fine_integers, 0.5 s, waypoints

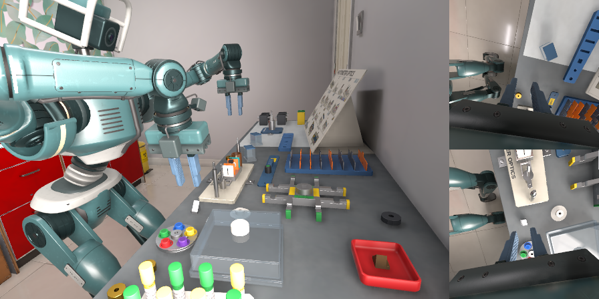R 399 -179 86, -1 20 -98, 100 3 0, 26. L 373 303 147, -1 0 -100, 100 0 -1, 30. Base. Camera 633 -615 290, -31 91 -29, 95 30 -8
39946,-17898,8589,-20771,-21443,-2130,2613,37259,30301,14672,-22204,-22166,65,2975,0,0,0

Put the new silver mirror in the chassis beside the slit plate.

40055,-16693,2268,-20828,-21307,-2224,2613,37251,30293,14681,-22204,-22164,58,2975,13,-6,-1
